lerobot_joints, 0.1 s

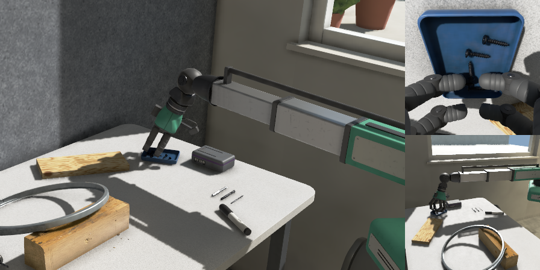R joints -38 189 186 14 -71 -128, 747 627 769, 11 39 -91, -96 27 0, 13, tips 18 -14 130, 18 14 130, -18 15 131, -18 -14 131. Torso joints 664. Camera -1051 852 1571, 91 -19 -38, -17 -98 8
{"j1.pos": -38.4, "j2.pos": 188.7, "j3.pos": 185.9, "j4.pos": 14.4, "j5.pos": -70.6, "j6.pos": -128.2, "grip.pos": 10, "thumb_x.pos": 18.4, "thumb_y.pos": -14.1, "thumb_z.pos": 130.2, "index_x.pos": 18.4, "index_y.pos": 14.5, "index_z.pos": 130.5, "middle_x.pos": -18.4, "middle_y.pos": 14.6, "middle_z.pos": 130.8, "ring_x.pos": -18.4, "ring_y.pos": -14.0, "ring_z.pos": 130.8, "t1.pos": 664.1}

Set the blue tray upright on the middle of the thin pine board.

{"j1.pos": -38.2, "j2.pos": 186.6, "j3.pos": 183.7, "j4.pos": 15.3, "j5.pos": -69.8, "j6.pos": -128.6, "grip.pos": 10, "thumb_x.pos": 18.4, "thumb_y.pos": -14.0, "thumb_z.pos": 130.2, "index_x.pos": 18.4, "index_y.pos": 14.8, "index_z.pos": 130.5, "middle_x.pos": -18.4, "middle_y.pos": 14.8, "middle_z.pos": 130.7, "ring_x.pos": -18.4, "ring_y.pos": -14.0, "ring_z.pos": 130.9, "t1.pos": 664.1}
